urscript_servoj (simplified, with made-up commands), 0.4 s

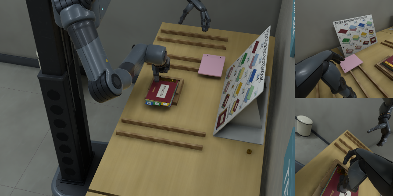R joints 28 43 -80 117 36 -42 -4, 321 35 57, 1 0 -100, 7 100 0, 20, tips 18 21 108, 26 71 109, 6 44 75, -13 40 66. L joints -16 67 -8 118 85 -43 6, 435 298 158, -17 -45 -88, -96 27 5, 96, tips 17 12 122, 29 -105 124, 6 -107 125, -18 -107 121. Torso joints 851. Base. Camera 552 -1443 1288, -14 73 -67, 98 17 -2
right: servoj([0.4844, 0.7451, -1.4022, 2.0415, 0.6220, -0.7271, -0.0656])
right: rq_move(201)
right: set_thumb([0.018, 0.021, 0.108])
right: set_index([0.026, 0.071, 0.109])
right: set_middle([0.006, 0.044, 0.075])
right: set_ring([-0.013, 0.040, 0.066])
left: servoj([-0.2858, 1.1672, -0.1389, 2.0571, 1.4751, -0.7494, 0.1037])
left: rq_move(0)
left: set_thumb([0.017, 0.012, 0.122])
left: set_index([0.029, -0.105, 0.124])
left: set_middle([0.006, -0.107, 0.125])
left: set_ring([-0.018, -0.107, 0.121])
set_torso([0.851])
set_base([0.000, 0.000, 0.0000])

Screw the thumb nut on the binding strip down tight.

right: servoj([0.4763, 0.7322, -1.4095, 2.0114, 0.6162, -0.7079, -0.0750])
right: set_thumb([0.017, 0.020, 0.108])
right: set_index([0.026, 0.072, 0.109])
right: set_ring([-0.013, 0.040, 0.067])
left: servoj([-0.2872, 1.1677, -0.1384, 2.0587, 1.4740, -0.7486, 0.1046])
left: set_thumb([0.017, 0.013, 0.122])
left: set_middle([0.006, -0.107, 0.124])
left: set_ring([-0.018, -0.106, 0.121])
